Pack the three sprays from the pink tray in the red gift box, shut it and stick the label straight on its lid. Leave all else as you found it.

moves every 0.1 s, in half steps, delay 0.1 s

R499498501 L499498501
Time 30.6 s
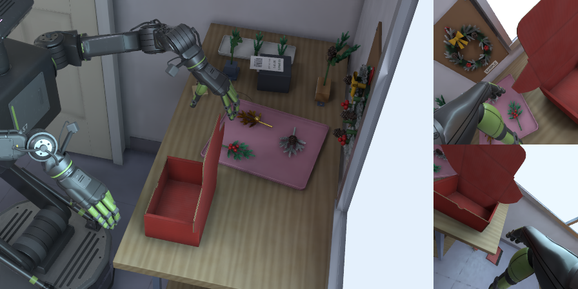C545 R433777467500600500594500465096t515488623i521606624m504606625r487607622l472604602e339712450 L504764550500600500406500535096t515512623i521394624m504394625r487393622l472396602e458755620

Lm500502500
Li498500500m500519499r500511501l500502501
Li496500500m500544485r500542494l502524507
Li495500500m501556462r502564467l506554496
Lm502542456r503552448l507562468
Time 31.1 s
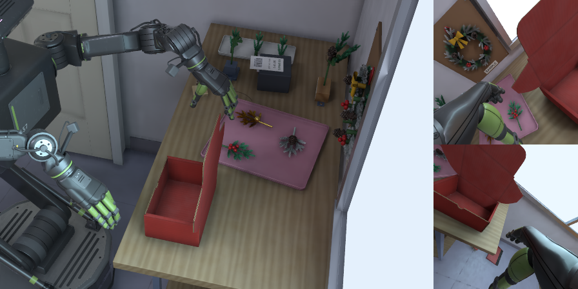C545 R433777467500600500594500465096t515488623i521606624m504606625r487607622l472604602e339712450 L504764550500600500406500535081t515512623i517394624m504438610r488436614l474422609e458755620

Li498500500m502519468r502524453l504539454
Ll502512462
Lm501501493
Lt500499500i500501500m500500495r500500497
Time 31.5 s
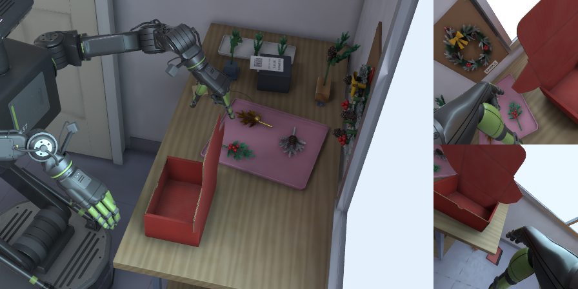C545 R433777467500600500594500465096t515488623i521606624m504606625r487607622l472604602e339712450 L504764550500600500406500535072t515512623i516395624m506457578r490460568l479461562e458755620

R496486490497502497500 Lt500488501i500511501l500500498
R494466470496504493500 Lt500486501i500512501
R493446449496506490500 Lt500486499i499515495
R493430433493508487500 Lt500489493i500514488
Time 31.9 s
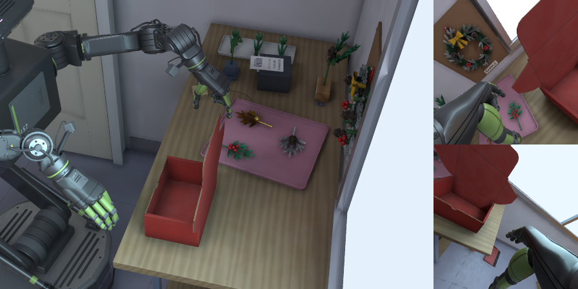C545 R433770460505600498593495462096t515488623i521606624m504606625r487607622l472604602e334714449 L504764550500600500406500535051t515499624i515409624m506456574r490460566l478461560e458755620

R490424427492508486500 Lt500487485i500514483
R490424425494508484500 Lt500489484i501511487
R488428432494508484500 Lt501489489i501510494
R485432440492508486500 Lt501489495i501510499
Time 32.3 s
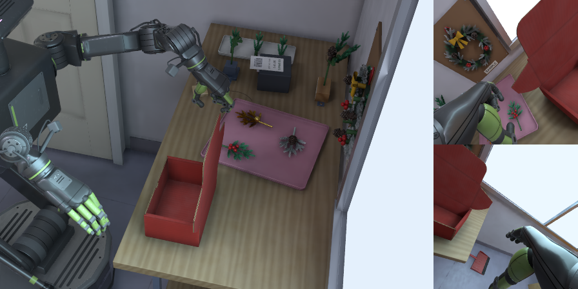C545 R431754444516598493589482457096t515488623i521606624m504606625r487607622l472604602e326719447 L504764550500600500406500535028t516484608i516425608m506456574r490460566l478461560e458755620

R480440455491504484500 Lt501490498i501507500
R473450471491496478500 Lt501491499i500505500
R464462490491486476500 Lt500500499i500502499
R457472507491480473500 Lt500496498i501509496m500500498r500500498l501500498
